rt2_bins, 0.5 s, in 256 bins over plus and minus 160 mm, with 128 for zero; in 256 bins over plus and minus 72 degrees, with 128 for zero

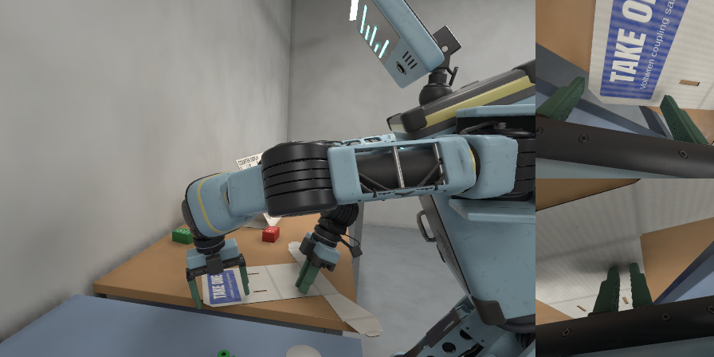R 381 122 17, 36 20 -91, -49 87 0, 15. L 549 222 16, -18 -10 -98, -86 -47 20, 100. Base. Camera 281 831 407, 26 -95 -17, -96 -27 2

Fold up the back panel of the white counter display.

0 128 128 127 128 128 128 220 119 123 146 128 128 128 23 128 128 128
